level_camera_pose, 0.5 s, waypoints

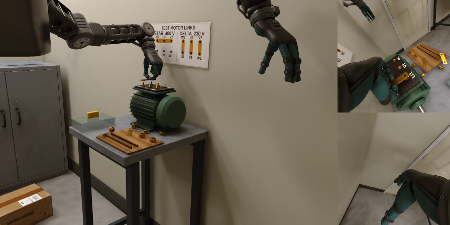R 288 84 733, 2 100 4, 41 3 -91, 96, tips 15 -12 123, 21 106 124, 4 106 125, -13 107 122. L -78 185 1235, -10 99 5, -62 -10 78, 6, tips 18 -31 108, 18 -59 109, 6 -45 63, -10 -43 56. Base. Camera 370, 1 26 97, 100 -2 0
R572521433502600504541503409096t500500500i500500500m500500500r500500500 L480546559490599505438490578006t500500500i500500500m500500500r500500500 B500500500

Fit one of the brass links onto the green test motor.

L481549558489599504437490577000t499491493i502513492m500501501r500501501
